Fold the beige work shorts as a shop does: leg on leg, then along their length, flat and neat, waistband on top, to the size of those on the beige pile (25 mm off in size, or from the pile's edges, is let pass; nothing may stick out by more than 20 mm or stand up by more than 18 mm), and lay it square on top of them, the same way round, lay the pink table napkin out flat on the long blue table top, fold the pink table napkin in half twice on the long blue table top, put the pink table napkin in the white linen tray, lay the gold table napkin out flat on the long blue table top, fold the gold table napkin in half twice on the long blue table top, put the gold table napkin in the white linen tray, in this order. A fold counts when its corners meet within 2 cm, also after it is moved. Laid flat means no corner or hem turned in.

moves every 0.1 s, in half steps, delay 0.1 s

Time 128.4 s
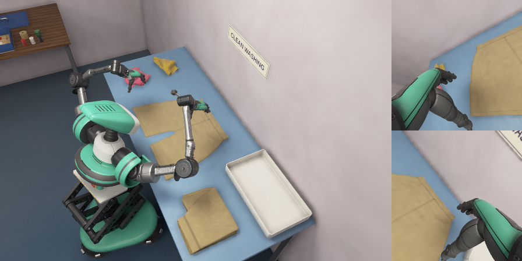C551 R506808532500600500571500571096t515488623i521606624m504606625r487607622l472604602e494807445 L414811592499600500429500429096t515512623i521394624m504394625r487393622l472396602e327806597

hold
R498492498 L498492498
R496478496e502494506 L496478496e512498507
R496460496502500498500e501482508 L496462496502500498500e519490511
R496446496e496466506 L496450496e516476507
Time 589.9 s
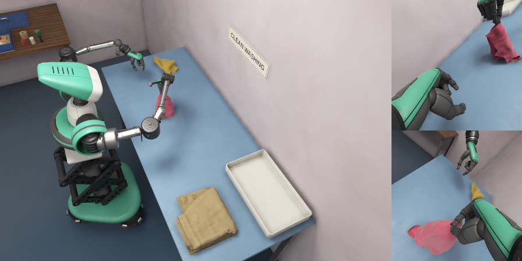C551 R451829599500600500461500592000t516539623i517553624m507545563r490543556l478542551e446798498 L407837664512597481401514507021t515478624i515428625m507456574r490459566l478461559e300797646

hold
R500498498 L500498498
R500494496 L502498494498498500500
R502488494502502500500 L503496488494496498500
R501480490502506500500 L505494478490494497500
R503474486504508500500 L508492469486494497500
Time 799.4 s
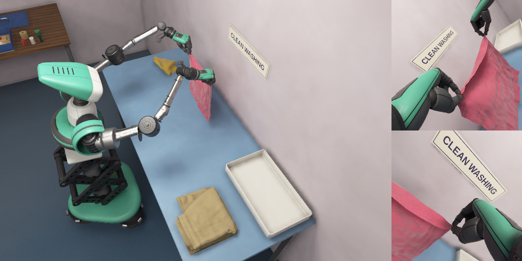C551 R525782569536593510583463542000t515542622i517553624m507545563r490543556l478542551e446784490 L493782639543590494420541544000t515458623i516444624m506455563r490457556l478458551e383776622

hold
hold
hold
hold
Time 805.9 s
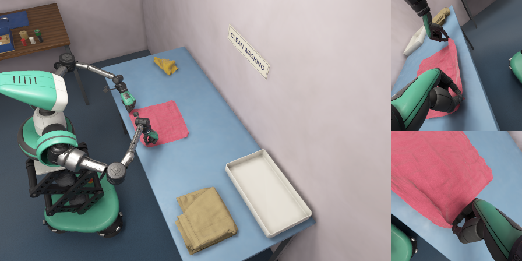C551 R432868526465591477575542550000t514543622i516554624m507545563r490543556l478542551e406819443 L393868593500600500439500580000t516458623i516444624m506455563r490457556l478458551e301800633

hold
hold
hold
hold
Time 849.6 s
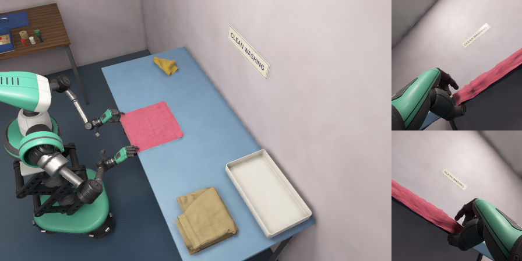C551 R413881520582543538539410518021t515521624i515571625m506543574r490541565l479539559e374836427 L380881592582542538462591482023t515481624i515429625m506457574r490460566l479461559e284835622

R498492498t501507499i501495500r500500497l500500498 L498490500t502482497i501509498m500500497r500500497
R498494498t501507499i501495499m500500498 L500492500t501485497i500507498m500500497r500500497l501499498
R496496498t500508499i500494499m500500498r500501498l501500498 L496492498t501482496i500508498m500500497r500500497l500499498
R492498497t500508499i500494499 L494494496t501479494i501510497m500500497r500499498
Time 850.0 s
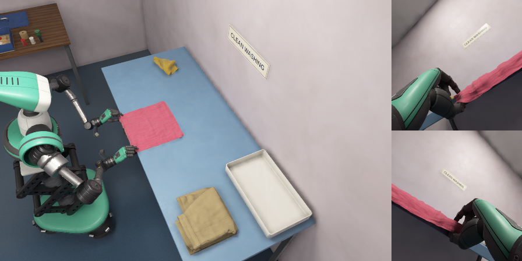C551 R413879519582543538539410518011t515528623i516565624m506543571r490541563l478539557e374835426 L379880592582542538462591482010t516475624i517442623m507457570r490460562l479461556e284835622

R490498495t500508498i500494498m500500498r500501498l500501499 L490494495t501477493i501511496m500499498l500499498
R488498493t501508498i501493498l500501499 L488494493t501475493i502513496r500499499
R488498495t501507498i501493498 L488498495t502481494i502512496m500499499
R490500497t501506499i501494499 L490502497t501486495i502511496r500499499
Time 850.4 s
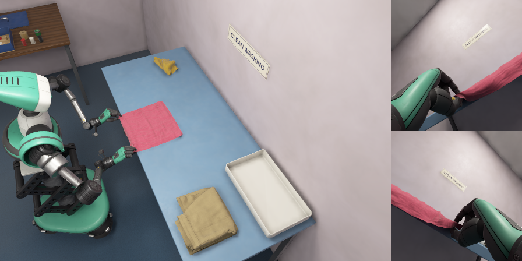C551 R411879518582543538539410518000t516538622i517557622m507543568r490542561l479540555e373835425 L378879591582542538462591482000t516461621i517448621m507456567r490459560l479459554e283834622

R490502497t500506499i500494499 L490502497t502484494i503513494
R490500495t501508498i501492498 L490500495t502482493i503515493m500500499r499499499
Rt501510497i502490497m500501499r500500499l500500499 Lt502481492i502517492l500500499
Rt501513496i502488496 Lt502481491i501518491m500500499r500500499
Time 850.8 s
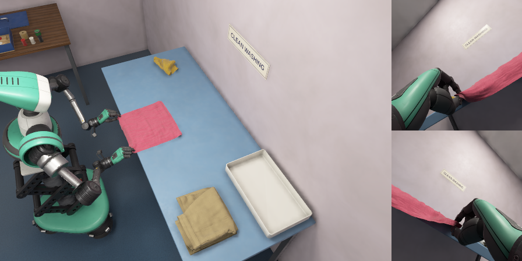C551 R409879518582543538539410518000t516540622i517555623m507543568r490542560l479540555e373835424 L375879590582542539462591482000t516459622i520447622m507456566r490458559l479459553e282835622

Rt501514495i502486495 L500500500t503479491i504519491m500500499r500500499
Rt501516494i502485494m500500499r500500499 Lt503478490i504520490r500500499
Rt502518493i503483493 Lt504477489i505522489m500500499r500499499l500499499
Rt502519492i503482492m500500499l500500499 Lt504475488i505523488r500499499
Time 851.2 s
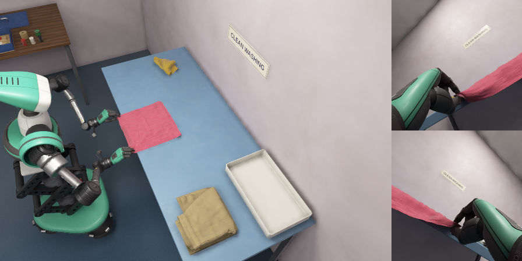C551 R409879517582543538539410518000t516540623i517555624m507544567r490541559l478540554e373835424 L375879590582542539462591482000t515459622i517448623m507456564r490458558l478459552e282835622

Rt501520491i502480491m500500499r500501499 Lt504474487i505524487
Rt501521490i501479490 Lt504473487i505525486m500499499r500500499
Rt503523490i504478490m500500499
Rt504524489i505477489r499500499l501501499 Lt504473486i505526485
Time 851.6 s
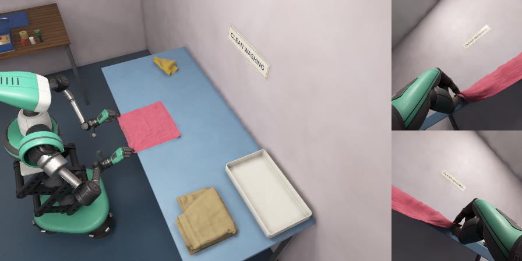C551 R409879517582543538539410518000t515540623i517554624m507544565r490542558l478540553e373835424 L375879590582542539462591482000t515458622i517449623m507455563r490457556l478458551e282835622

Rt504525488i505476487m500500499 Lt504472486l500500499
Rt504527487i505474486l500501499
Rt504528487m500500499r500501499
Rt504529486i506473485
Rt504530485i506471484m500501499 Li505527485
Rt504530484r500500499l500500499
Rt504527487i506473486l501500500 Lt504475488i504524487l500500501
Rt502514494i503486494m500498503r500498503l501498502 Lt502488495i502510495m500500502r500500503l501501504
Rt501497500i500502500m500497506r500497505l501498506 Lt501504501i499494501m500501506r500502508l501502506
Rt500491501i499508501m500499506r500499505l501498507 Lt500510502i498489502m499501507r500501506l501502507
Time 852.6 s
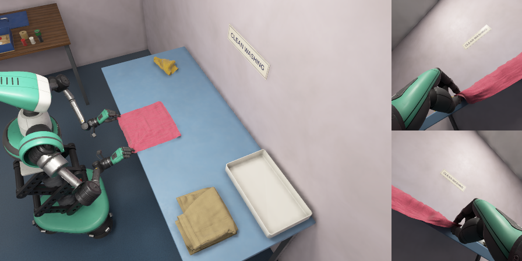C551 R409879517582543538539410518000t515540623i517555624m507545564r490542557l478541552e373835424 L375879590582542538462591482000t515459623i518449624m507455563r490457557l478458552e282835622

Rt500490501i498509501m500500504r500500503l500499505 Lt500511502i497488502m499500506r500501503
Rt499492501i498507501r500500502l500500503 Li498492501r500500502l501501503
Rt500497500i499502500m500500502r500500502 Lt500503500i499497500m500500502r500500502l500500501
Rm499500502r500500502 Li500501500m500500502l500500501
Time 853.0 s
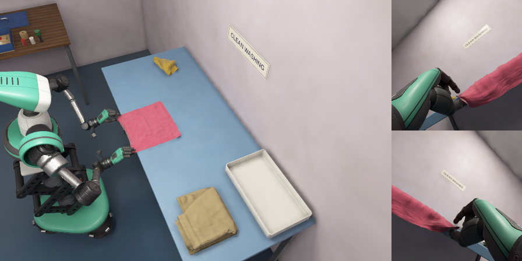C551 R409879517582543538539410518007t515531624i516563625m507543570r490541563l478539559e373835424 L375879590582542539462591482008t515469625i515437626m506455571r490459563l479461559e282835622

Rt500501500m499500502r500500502 Lt500499500i500501500r500500502
Rm500500502r500500502 Lm500501501r500501501
Rm500500502 Lm500501501r500501501
hold
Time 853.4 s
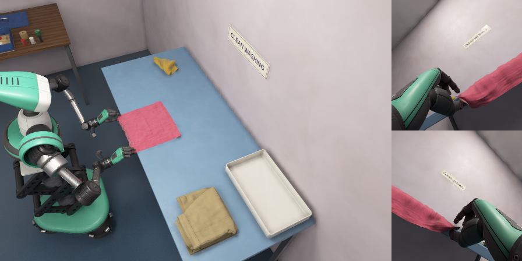C551 R409879517582543538539410518007t515531624i515563625m506543573r490541565l478539559e373835424 L375879590582542539462591482007t515469624i515438625m506455573r490459566l478461560e282835622

hold
Lm500500501
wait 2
R496500498e504496504 L496500498e504496502
R494500496 L490500497
